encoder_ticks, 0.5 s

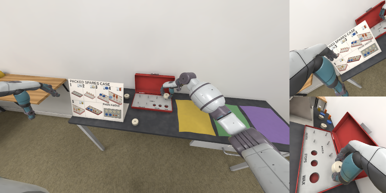R joints 65 28 -45 80 64 -66 -24, 813 -88 882, 0 1 -100, 57 82 0, 41, tips 21 27 153, 31 87 155, 5 88 154. L joints -7 53 54 131 69 -91 9, 421 550 1114, 0 0 -100, -100 0 0, 119, tips 21 13 152, 30 -130 154, 6 -130 154. Torso joints 514. Base. Head 8 45. Camera 172 11 1489, 70 10 -71, 14 -99 0
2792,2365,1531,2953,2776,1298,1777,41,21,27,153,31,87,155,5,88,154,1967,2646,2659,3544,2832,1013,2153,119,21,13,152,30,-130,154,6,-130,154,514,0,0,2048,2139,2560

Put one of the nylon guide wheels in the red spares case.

2788,2363,1530,2949,2773,1305,1773,26,24,50,148,29,72,151,6,80,152,1967,2646,2659,3544,2832,1013,2153,119,21,13,152,30,-130,154,6,-130,154,514,0,0,2048,2139,2560
